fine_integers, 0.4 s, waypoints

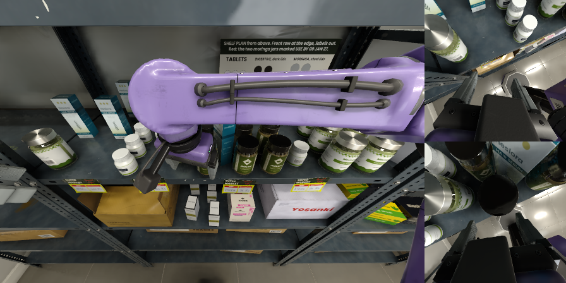R 360 45 1281, 27 -4 -96, -28 -96 -4, 88. L 302 396 1301, 44 -30 -85, -57 -82 0, 76. Base. Head 0 40. Camera 135 0 1552, 77 0 -64, 0 -100 0
36015,4542,128073,30757,-4442,4346,8825,30156,39635,130100,27407,-8594,7856,7622,0,0,0,-1,6976

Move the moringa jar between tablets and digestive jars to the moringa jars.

39078,10165,127642,30242,-6367,3934,8825,30168,39675,130084,27403,-8591,7855,7622,-36,-1,-4,-1,6974
